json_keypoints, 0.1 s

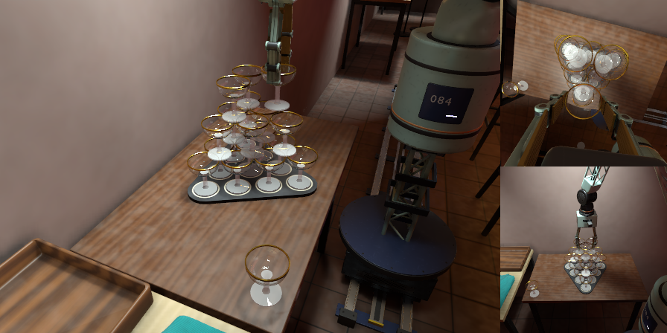R 448 -438 352, 0 0 -100, -100 -8 0, 87. Base. Camera 1268 -163 647, -75 -33 -57, -40 92 0
{"arm": {"points": [447.2, -438.1, 472.3, 500.8, -433.2, 352.6, 394.7, -442.1, 352.1]}, "base": [0.0, 0.0, 0.000]}

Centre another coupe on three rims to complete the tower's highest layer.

{"arm": {"points": [447.2, -438.0, 469.1, 495.4, -433.7, 349.0, 398.9, -442.0, 349.1]}, "base": [-0.2, -0.1, 0.000]}
